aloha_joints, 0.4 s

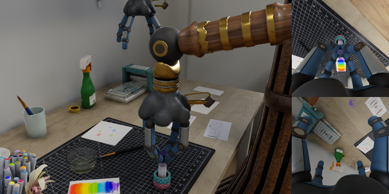R joints 35 46 -94 110 47 -102 -18, 521 -7 1038, 0 0 -100, 0 100 0, 195, tips 0 -110 179, 109 0 179, 0 109 179, -109 0 179. L joints -23 -53 31 122 25 -74 -13, 166 435 850, 0 0 -100, -99 16 0, 14, tips 0 16 179, 16 -1 178, 0 -18 179, -18 0 179. Torso joints 601. Camera -100 965 1251, 48 -79 -38, -85 -52 1
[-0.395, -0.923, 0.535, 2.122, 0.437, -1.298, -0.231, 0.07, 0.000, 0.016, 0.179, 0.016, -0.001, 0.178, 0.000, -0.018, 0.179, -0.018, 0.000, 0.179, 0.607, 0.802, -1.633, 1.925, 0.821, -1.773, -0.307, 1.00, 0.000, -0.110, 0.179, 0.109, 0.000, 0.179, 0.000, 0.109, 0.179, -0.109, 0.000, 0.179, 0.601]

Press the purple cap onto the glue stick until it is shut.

[-0.396, -0.913, 0.527, 2.096, 0.430, -1.279, -0.235, 0.00, -0.001, -0.001, 0.169, -0.006, 0.001, 0.164, 0.000, 0.009, 0.162, 0.009, -0.001, 0.162, 0.607, 0.802, -1.633, 1.925, 0.821, -1.773, -0.307, 1.00, 0.000, -0.110, 0.179, 0.109, 0.000, 0.179, 0.000, 0.109, 0.179, -0.109, 0.000, 0.179, 0.601]
